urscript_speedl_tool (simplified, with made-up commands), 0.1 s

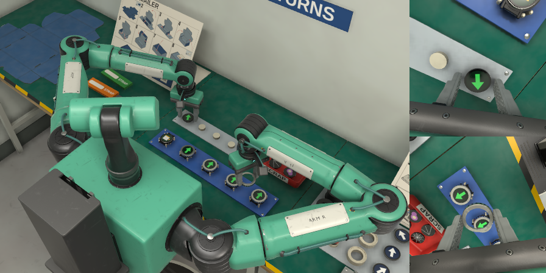R 109 1092 813, 0 100 0, -88 0 -47, 49. L -84 1198 1180, 0 100 0, -93 0 37, 53. Base. Camera 1226, -1 74 67, 100 2 0

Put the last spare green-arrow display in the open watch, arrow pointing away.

right: speedl(in_tool([0.000, 0.000, 0.000, 0.00, 0.00, 0.00]), a=5)
right: rq_move(164)
left: speedl(in_tool([0.003, -0.005, 0.001, 0.00, 0.00, 0.00]), a=5)
left: rq_move(142)
set_base([0.000, 0.000, 0.00])
